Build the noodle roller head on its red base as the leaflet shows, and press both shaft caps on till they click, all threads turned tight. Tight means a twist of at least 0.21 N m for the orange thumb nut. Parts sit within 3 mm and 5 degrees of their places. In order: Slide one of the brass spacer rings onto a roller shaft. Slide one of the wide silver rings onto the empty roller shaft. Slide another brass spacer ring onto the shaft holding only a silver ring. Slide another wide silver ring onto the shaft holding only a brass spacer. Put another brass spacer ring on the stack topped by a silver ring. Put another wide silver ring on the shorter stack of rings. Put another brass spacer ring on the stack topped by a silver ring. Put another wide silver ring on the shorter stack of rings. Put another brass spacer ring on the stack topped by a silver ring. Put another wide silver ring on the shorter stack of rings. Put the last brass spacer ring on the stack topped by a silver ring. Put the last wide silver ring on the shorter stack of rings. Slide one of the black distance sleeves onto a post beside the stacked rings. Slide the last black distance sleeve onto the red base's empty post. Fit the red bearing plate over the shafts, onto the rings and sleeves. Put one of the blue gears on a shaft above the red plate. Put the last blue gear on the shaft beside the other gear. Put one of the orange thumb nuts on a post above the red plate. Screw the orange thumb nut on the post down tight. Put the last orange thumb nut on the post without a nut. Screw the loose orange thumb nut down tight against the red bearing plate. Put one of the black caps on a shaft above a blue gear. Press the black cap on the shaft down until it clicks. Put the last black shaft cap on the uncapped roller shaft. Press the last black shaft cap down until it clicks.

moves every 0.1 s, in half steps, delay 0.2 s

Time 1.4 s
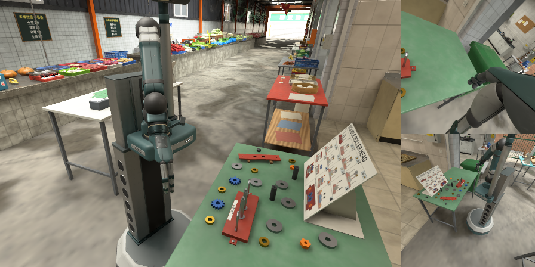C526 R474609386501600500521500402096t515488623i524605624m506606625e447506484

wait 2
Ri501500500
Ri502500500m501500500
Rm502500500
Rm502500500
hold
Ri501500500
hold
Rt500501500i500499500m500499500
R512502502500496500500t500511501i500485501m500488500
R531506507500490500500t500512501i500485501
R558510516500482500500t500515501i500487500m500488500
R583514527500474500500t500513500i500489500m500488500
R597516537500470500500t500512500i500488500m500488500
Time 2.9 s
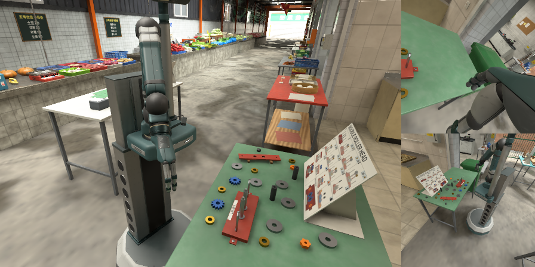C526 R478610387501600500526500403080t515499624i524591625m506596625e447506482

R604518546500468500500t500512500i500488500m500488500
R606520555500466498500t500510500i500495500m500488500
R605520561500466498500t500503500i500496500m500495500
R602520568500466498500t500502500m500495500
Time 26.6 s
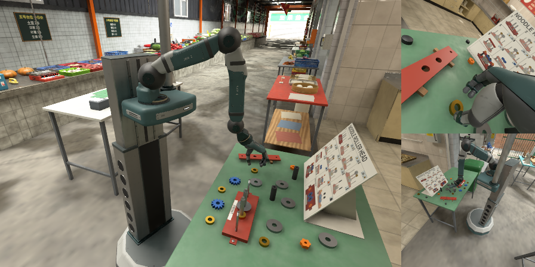C526 R568653473500600500600500492040t515519624i524575625m506574625e526513473

R501542494
R501534496i500496500
R498520498t500504500i500496500m500495500
Rt500499500i500496500
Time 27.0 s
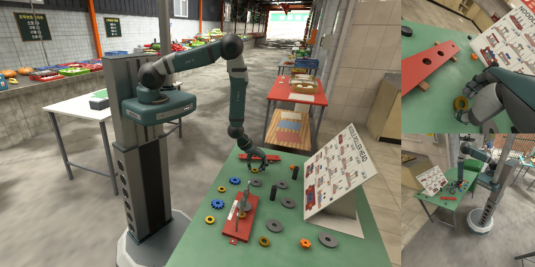C526 R568661472500600500600500491032t515523624i524571625m506570625e529521472

Ri500496500
Rt500506499i500499500m500498499
R498500500t501518495i499494498m500494497
R498484498t502529491i499489497m500489496
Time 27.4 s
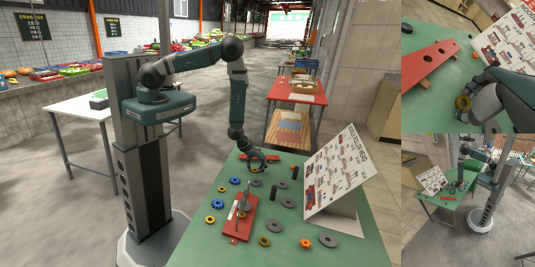C526 R569661472500600500600500491029t515523624i524568625m506567625e529521472

R498462489500502500500t502526492m500489496
R489438468500508500500t502522494
R477428445500514500500t501515496i498491498m499491497
R469436423500520500500
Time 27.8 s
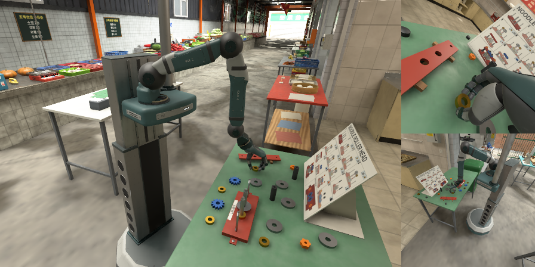C526 R567654469500600500599500489025t515527624i524568625m507567625e526514470

R465450409500524500500
R465456400500526500500t502516496
R463456398500526502500
R461456396500526502500t501515496i499492498m500493497
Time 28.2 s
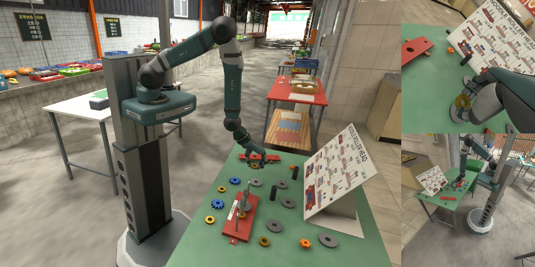C526 R561642451501600500596499472026t515526624i523568625m506567625e518503460

R459456395500526500500t501514496m500493498
R461456396498526500500m500494498
R459456395500526502500i499493498
R461456398500526502500
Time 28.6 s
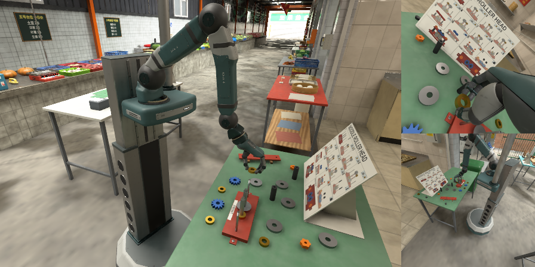C526 R553633431500600500589500454026t516526624i523568625m506567625e507494449

R463460400498524500500
R466478413498520500500
R473500432500516502500t500515496i499492498m500493497
R483522456500510500500
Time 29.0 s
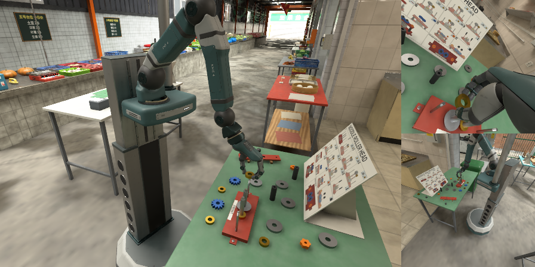C526 R545625411500600500580500440026t516526624i523568625m506567625e497489442

R492532478
R495522491t500513497i500493498m500494498
R496508497t500511498i500494499m501495499
hold
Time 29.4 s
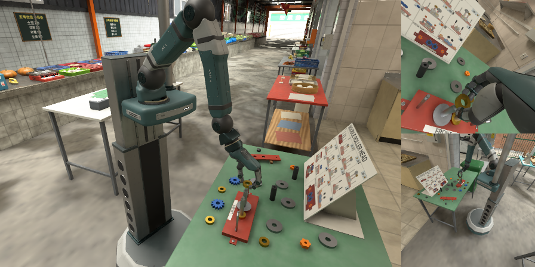C526 R543630406500600500577500436026t515526624i523568625m506567625e498493438

R498500500500500500500
R500500498t501510498i499495499
R500510498t501509498
R498522500m499495498
